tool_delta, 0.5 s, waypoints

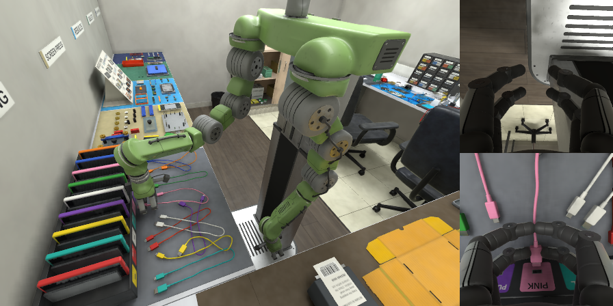R -271 654 478, 3 100 -1, 33 -2 -94, 0, tips 18 -8 132, 18 5 132, -18 13 130, -18 -15 131. L 266 1033 505, 25 96 9, -35 0 94, 30, tips 18 23 147, 18 -23 147, -18 -23 147, -18 23 147. Base. Camera 1495, 3 63 78, 100 -4 0

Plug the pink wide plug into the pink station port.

R489500498500499500500t500511492i500483488m500486493r500514492 L500500500500500500501t500500499i500500500m500500500r500500501 B500500500
